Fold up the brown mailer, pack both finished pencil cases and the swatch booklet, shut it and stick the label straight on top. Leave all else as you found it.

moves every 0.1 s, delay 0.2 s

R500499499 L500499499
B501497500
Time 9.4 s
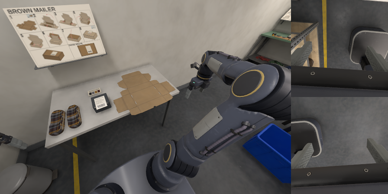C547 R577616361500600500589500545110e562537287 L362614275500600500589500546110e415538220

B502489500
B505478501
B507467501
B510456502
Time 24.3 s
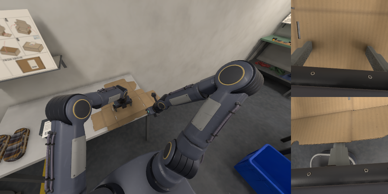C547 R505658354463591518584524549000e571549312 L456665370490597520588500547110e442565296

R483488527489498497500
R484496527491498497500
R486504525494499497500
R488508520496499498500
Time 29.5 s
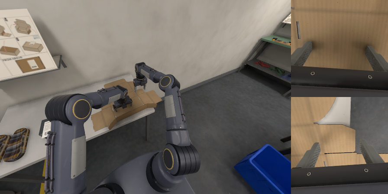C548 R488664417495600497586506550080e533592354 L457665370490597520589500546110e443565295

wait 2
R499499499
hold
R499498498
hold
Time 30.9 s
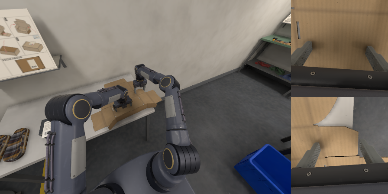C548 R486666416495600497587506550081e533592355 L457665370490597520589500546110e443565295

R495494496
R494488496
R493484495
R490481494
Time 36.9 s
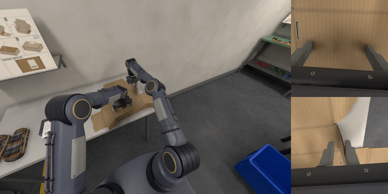C548 R476655415505600492587500550022e514596353 L457665370490598520588500547110e443565295

R500500499500500500497
hold
R500500499500500500497
hold
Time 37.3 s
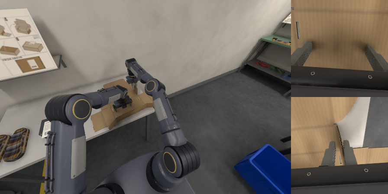C548 R476655415505600492587500550016e514596353 L457665370490598520588500547110e443565295

R500499499500500500497
hold
R500499499501500500497
hold
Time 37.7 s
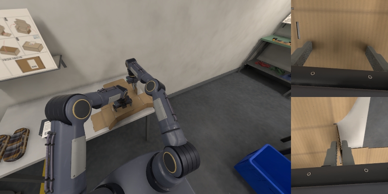C548 R477655415505600492587500550010e514596353 L457665370490598520588500547110e443565295

R500499499500500500497
hold
R501499500
hold
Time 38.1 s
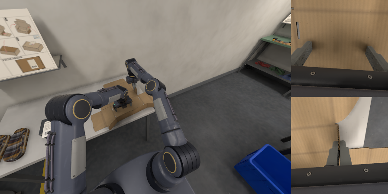C548 R476655415504600492586501551002e514596353 L457665370490597520588500547110e443565295

R501499500501501500500
R503496496504500501507
R505492490507500503500
R509490485509500505500e548460493
R511489479510499506500e549462489
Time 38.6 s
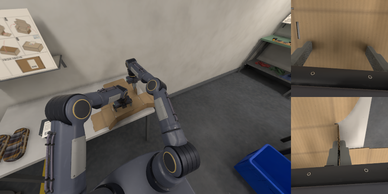C548 R477655414502600496586500551002e523588352 L457665369490598520588500547110e443565295

R511490475510499507500
R511495474510499507500
R512500473509499507500
R512505473509498506500
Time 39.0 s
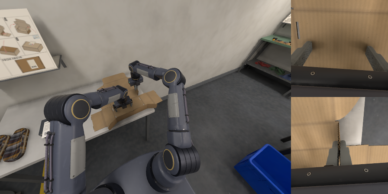C548 R481652408493599514587499550003e542572346 L457665369491598519590500544110e442565295

R511510473510498506507
R511515475510498506500
R510520477509499506500
R508523481507499505500
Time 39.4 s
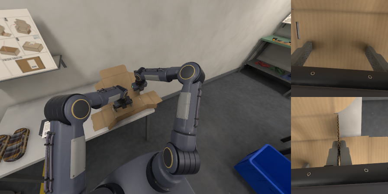C547 R486652400483593532587499550003e551562337 L457665369491598519590500544110e442565296

R505524486504498503500
R501523491
R499518495499499500500
R497513498
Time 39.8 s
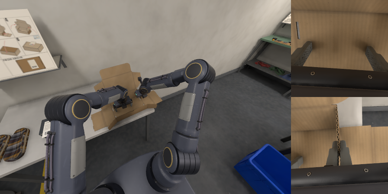C547 R489659394476588542586499551003e552558334 L457665370491598520590500544110e442565296

R497508499
hold
hold
R496505500499499500504
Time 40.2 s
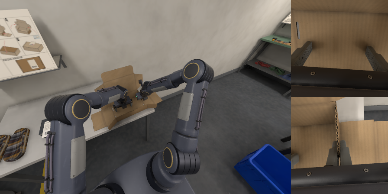C547 R490662393476588541586500551003e551559334 L457665370491598520590500544110e442565296

R497505500
R498506499
R500508498
hold
hold
